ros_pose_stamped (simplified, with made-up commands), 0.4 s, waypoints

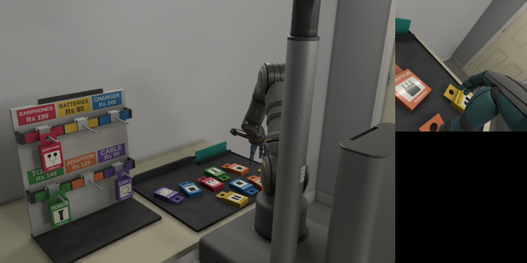R 423 -348 89, 12 1 -99, 14 -99 0, 65, tips 13 0 105, 18 78 105, 3 78 105. Base. Camera -415 714 682, 70 -63 -34, -67 -75 0
pose: {position: {x: 0.4230, y: -0.3478, z: 0.0885}, orientation: {x: -0.996, y: -0.069, z: -0.062, w: 0.003}}
gripper: {position: 0.0653}
thumb: {thumb_x: 0.0126, thumb_y: 0.0002, thumb_z: 0.1046}
index: {index_x: 0.0177, index_y: 0.0781, index_z: 0.1053}
middle: {middle_x: 0.0035, middle_y: 0.0782, middle_z: 0.1052}
base: {forward: 0.0000, left: 0.0000, turn_left: 0.000}

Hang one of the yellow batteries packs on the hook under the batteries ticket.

pose: {position: {x: 0.3833, y: -0.4298, z: 0.0607}, orientation: {x: -0.994, y: -0.111, z: -0.002, w: 0.001}}
thumb: {thumb_x: 0.0127, thumb_y: 0.0004, thumb_z: 0.1046}
index: {index_x: 0.0176, index_y: 0.0783, index_z: 0.1052}
middle: {middle_x: 0.0035, middle_y: 0.0775, middle_z: 0.1052}
base: {forward: 0.0000, left: 0.0001, turn_left: 0.000}
